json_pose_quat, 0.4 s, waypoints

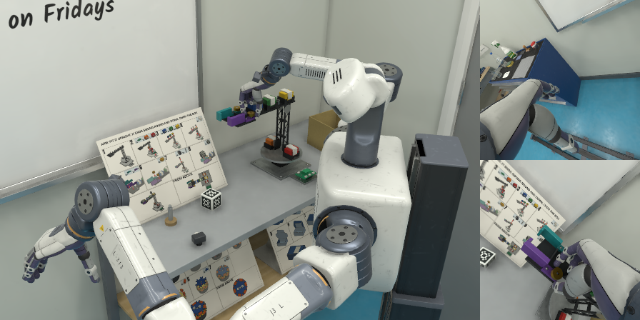R 389 -613 296, 0 1 -100, 88 -47 -1, 15, tips 8 26 125, 23 66 126, 7 45 69, -10 41 62, -22 40 56. L 599 309 332, 0 0 -100, -100 0 0, 96, tips 15 12 123, 21 -106 124, 4 -106 125, -13 -107 122, -28 -104 102. Base. Camera 121 1047 1039, 16 -86 -48, -98 -19 1
{"right": {"position": [0.389, -0.613, 0.296], "rotation": [0.005, -0.858, -0.513, -0.001], "gripper": 0.015, "thumb": [0.008, 0.026, 0.125], "index": [0.023, 0.066, 0.126], "middle": [0.007, 0.045, 0.069], "ring": [-0.010, 0.041, 0.062], "little": [-0.022, 0.040, 0.056]}, "left": {"position": [0.599, 0.309, 0.332], "rotation": [0.000, 0.707, -0.707, 0.000], "gripper": 0.096, "thumb": [0.015, 0.012, 0.123], "index": [0.021, -0.106, 0.124], "middle": [0.004, -0.106, 0.125], "ring": [-0.013, -0.107, 0.122], "little": [-0.028, -0.104, 0.102]}, "base": [0.000, 0.000, 0.000]}

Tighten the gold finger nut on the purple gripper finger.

{"right": {"gripper": 0.000, "thumb": [0.010, 0.044, 0.124], "index": [0.025, 0.049, 0.123], "middle": [0.007, 0.044, 0.069]}}
